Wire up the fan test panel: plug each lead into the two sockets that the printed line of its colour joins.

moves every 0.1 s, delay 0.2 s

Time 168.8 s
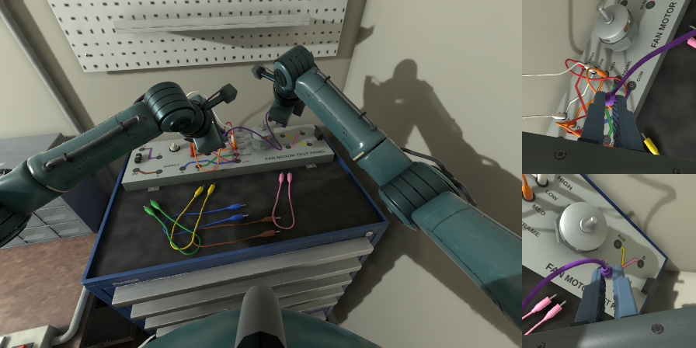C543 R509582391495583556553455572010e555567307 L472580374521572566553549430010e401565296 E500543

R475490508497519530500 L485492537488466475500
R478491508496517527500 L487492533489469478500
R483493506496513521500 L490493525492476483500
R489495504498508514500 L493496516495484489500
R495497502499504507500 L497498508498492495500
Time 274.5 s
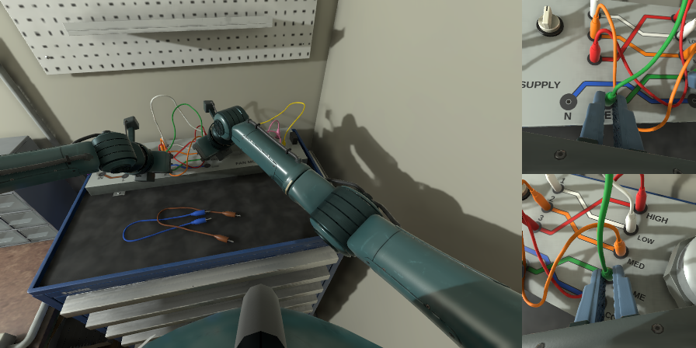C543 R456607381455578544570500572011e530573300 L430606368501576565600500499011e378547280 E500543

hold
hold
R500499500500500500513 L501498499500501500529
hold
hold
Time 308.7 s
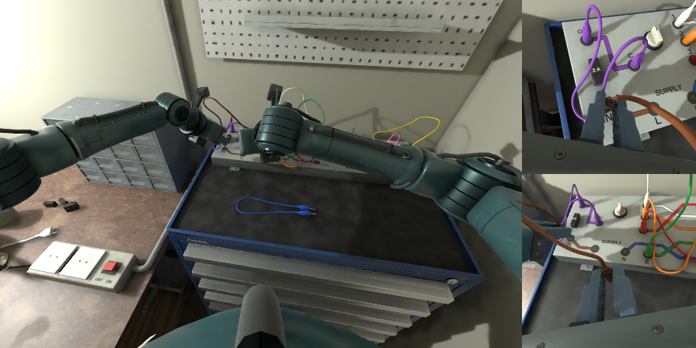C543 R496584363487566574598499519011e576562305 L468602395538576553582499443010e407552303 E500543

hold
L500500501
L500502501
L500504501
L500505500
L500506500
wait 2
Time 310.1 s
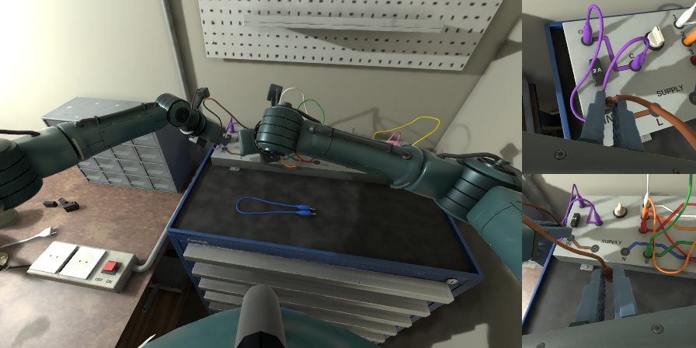C543 R496584363487566574598499519011e576562305 L468602395538576553582499443010e407552303 E500543

hold
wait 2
L500500501
L500501501
L500502500
L500505500
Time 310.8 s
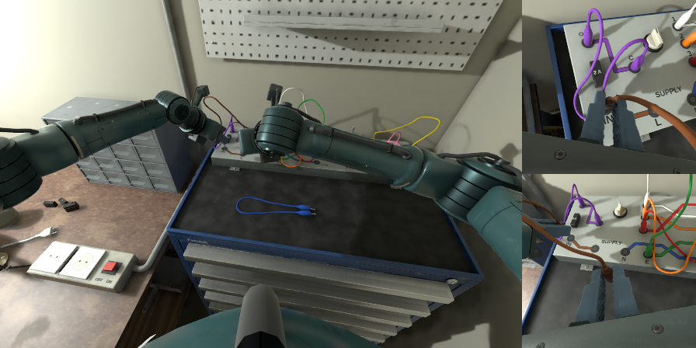C543 R496584363487566574598499519011e576562305 L468601395538576553582499443010e407552303 E500543

L500506500
L500506500
L500506500
hold
hold
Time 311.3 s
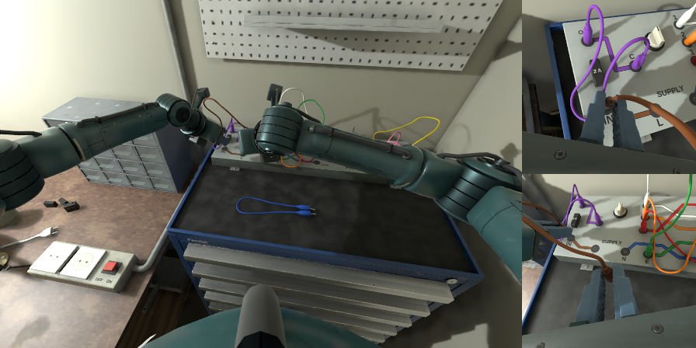C543 R496584363487566574598499519011e576562306 L468602396538575554582499443010e407553303 E500543

L500504500
L500501500
L500498500
L500495500
hold
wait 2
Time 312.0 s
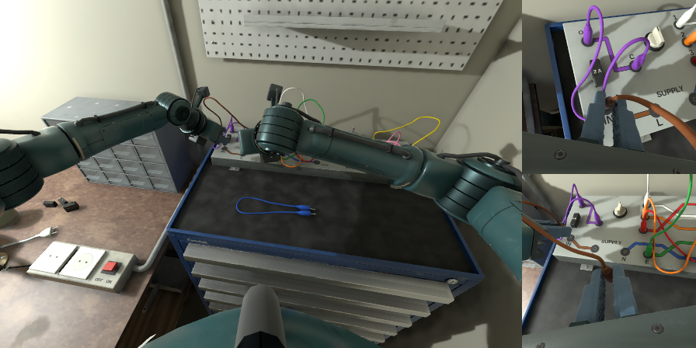C543 R496584363487566574598499519011e576562305 L468601395538576553582499443010e407552303 E500543

hold
L499500499
L499501499
L499502499
L500504499
L500506499
L500506500
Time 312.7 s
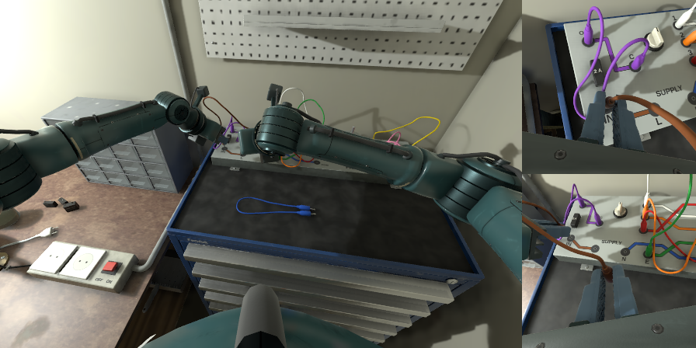C543 R496584363487566574598499519011e576562305 L468601395538576553582499443010e407552303 E500543

L500506500
hold
hold
hold
L500503501e501496501
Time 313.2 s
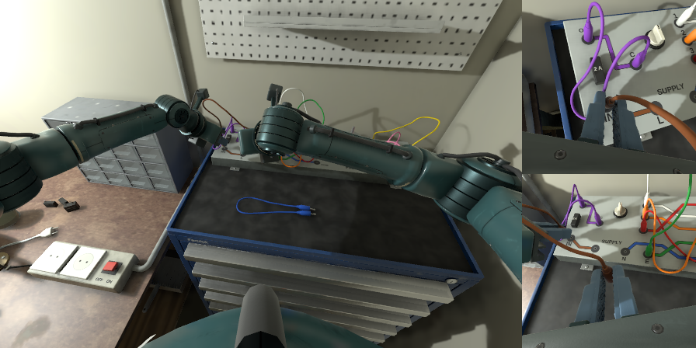C543 R496584363487566574598499519011e576562306 L468602395538575554582499443010e407553303 E500543

L500500501
L500496501
L500494501
hold
L500498500
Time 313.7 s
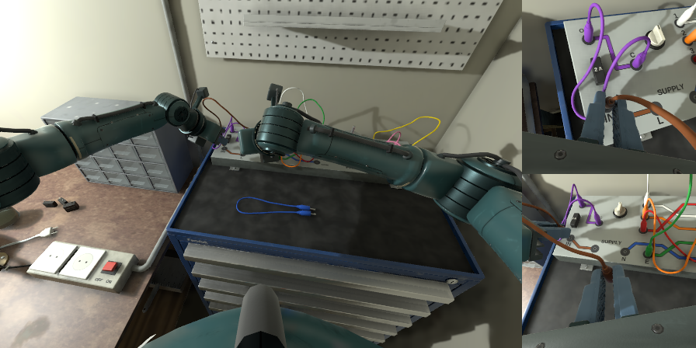C543 R496584363487566574598499519011e576562305 L468601395538576553582499443010e407551303 E500543

hold
hold
L500500500498499502500
L501500501496500503500
L501500501495500504500
L500499501495500503500
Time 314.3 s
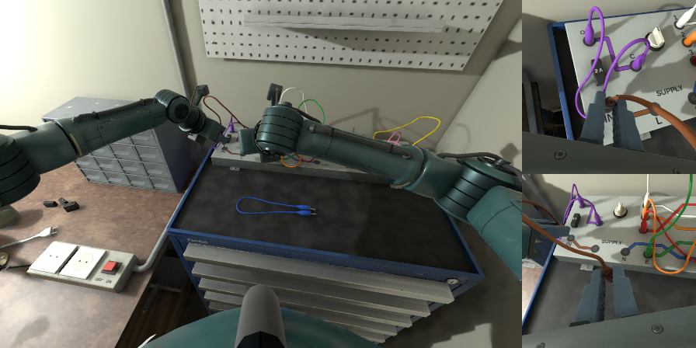C543 R496584363487566574598499519011e576562305 L468601395536579551582499443010e408550304 E500543

L500499500497500502500
hold
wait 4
L501501500
L501503500
L501504499
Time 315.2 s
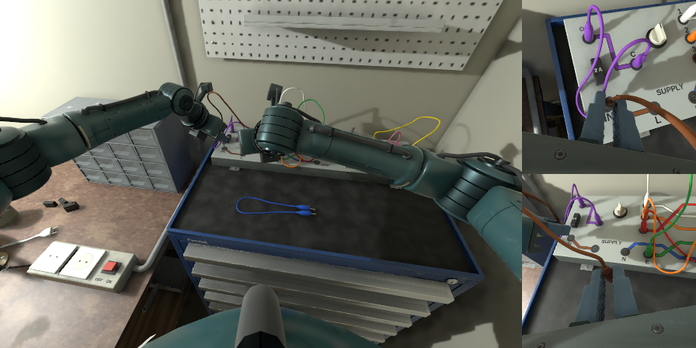C543 R496584363487566574598499519011e576562305 L468600395533581548582499443010e411549305 E500543

L500505499
L500506500
L500506500
L501505500
hold
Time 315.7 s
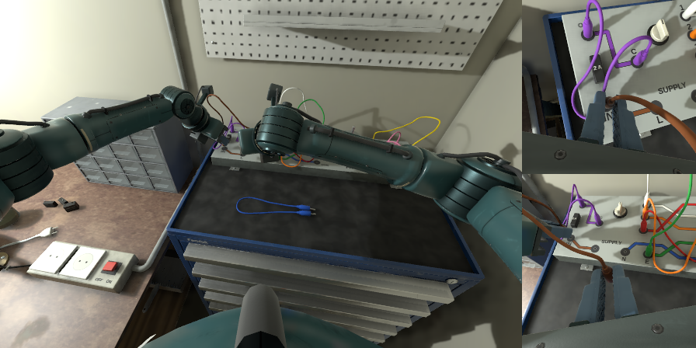C543 R496584363487566574598499519011e576562305 L468603395533581548582499443010e411550305 E500543

hold
L500507500
L500511500499500500500
L500516500498500501500
L500518500497500502500
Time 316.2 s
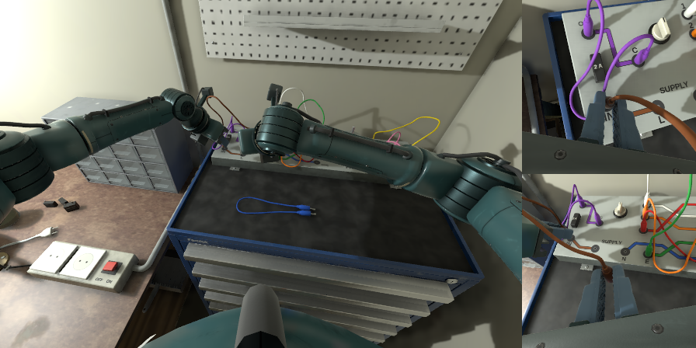C543 R496584363487566574598499519011e576562306 L468604395534581548583499444010e411551305 E500543

L500520499
L500520499
L500514499
L500511499498500501500
L500506500499500500500
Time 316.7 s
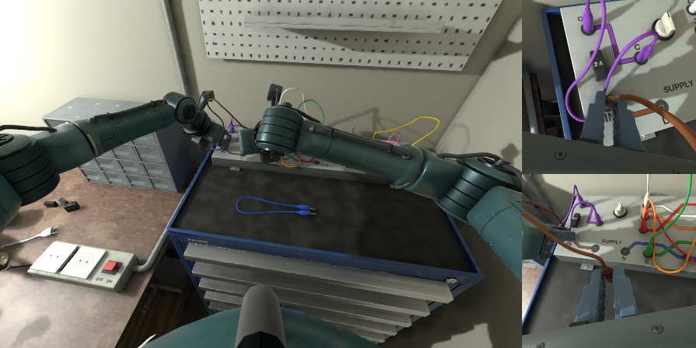C543 R496584363487566574598499519011e576562306 L468606396533581548583500444010e412552306 E500543

L500500500500500500500
L500499500
hold
hold
hold
hold
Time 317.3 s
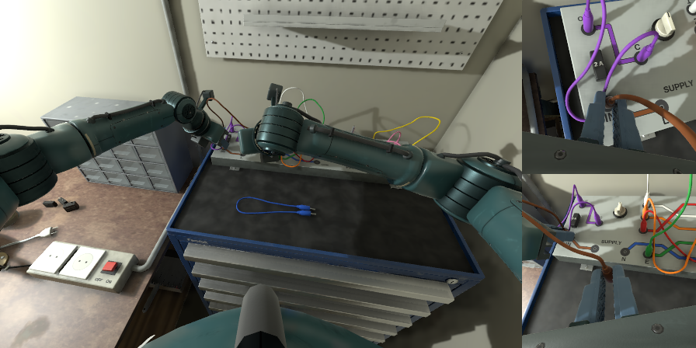C543 R496584363487566574598499519011e576562305 L468606395533582547583500444010e412552305 E500543

L500498500
hold
hold
L500498500500500499512
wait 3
L499499498
L497494495
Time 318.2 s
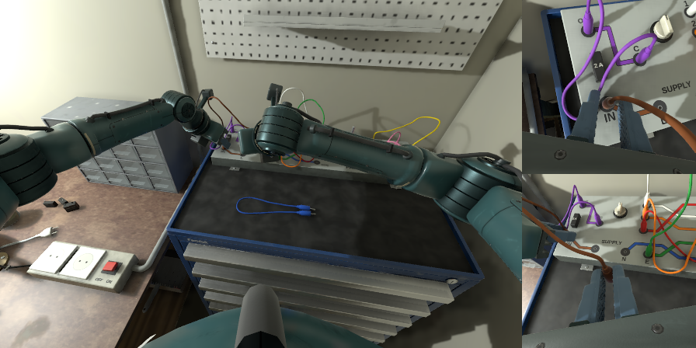C543 R496584363487566574598499519011e576562305 L468605395534581548583499444022e411552305 E500543

L494486491
L490478487e481485494
R499500501 L486472482
R497501504 L483467479501501500500
R494502510 L479465476502501499500
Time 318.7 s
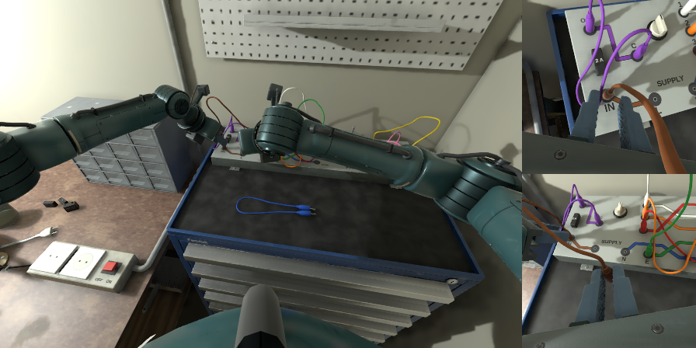C543 R496584363487566574598499519011e576562305 L465597391533581548583499444022e403546302 E500543

R490505516 L473463473502501498500
R486507524 L470462472502501498500
R481509532500499500500 L469462472503502498500
R479513536 L473467475503502498500e471488470
R479518537e469498504 L478474480502501498500
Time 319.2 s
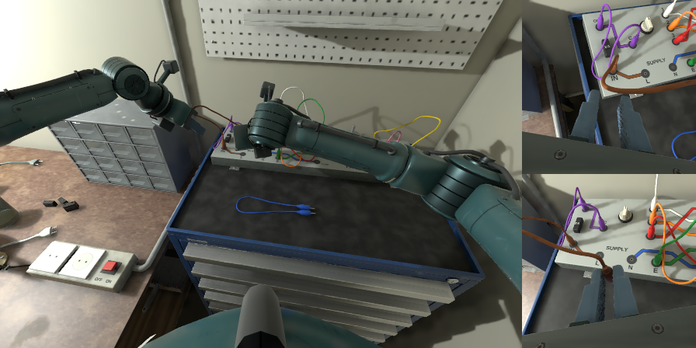C543 R491586372487566574598499519011e568562307 L452578377536579550582500442022e385539288 E500543

R484522530 L486482487
R491524519 L493491494500501499500
R497523508 L498498498
R500516503 L500500500500500500500
R500509500
